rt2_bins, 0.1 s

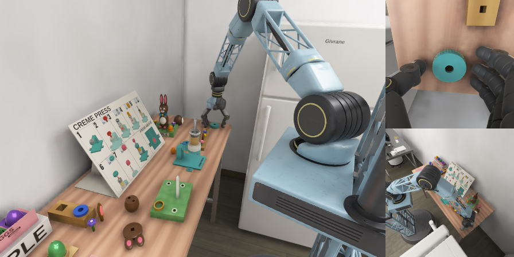R 637 -429 24, 0 0 -100, 93 36 0, 78, tips 0 -52 176, 30 50 178, 0 49 178, -30 50 178. Base. Camera 54 672 603, 50 -74 -45, -82 -57 3

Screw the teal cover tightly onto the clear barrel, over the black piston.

0 128 128 128 128 128 128 163 128 134 128 128 123 128 128 122 128 128 123 128 128 128 128
